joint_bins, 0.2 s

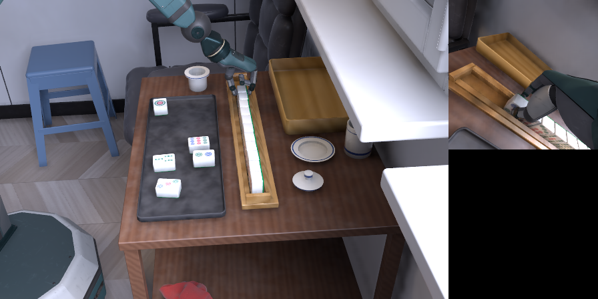R joints -20 82 60 1 8, 717 265 61, -2 9 -100, 97 24 0, 12, tips 16 28 125, 15 65 126, 7 45 66. Torso joints 735. Camera 930 -972 779, -17 79 -59, 98 19 -3

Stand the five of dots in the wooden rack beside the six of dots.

128 128 128 128 128 25 128 123 129 128 133 129 128 128 128 128
